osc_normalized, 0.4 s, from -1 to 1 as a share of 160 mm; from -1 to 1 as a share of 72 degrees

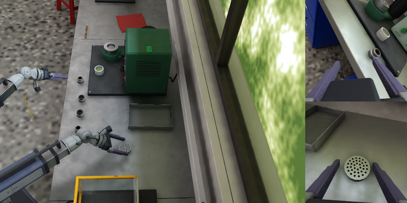R 674 -331 24, 66 -45 -60, -57 -82 0, 80. L 754 271 31, 79 -20 -57, 22 -78 58, 80. Camera -17 -1011 1479, 53 40 -75, 66 -74 7

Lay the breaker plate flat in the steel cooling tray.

[-0.005, -0.001, -0.025, 0.008, 0.010, -0.006, 0.00, 0.000, 0.000, 0.000, 0.000, 0.000, 0.000, -1.00]
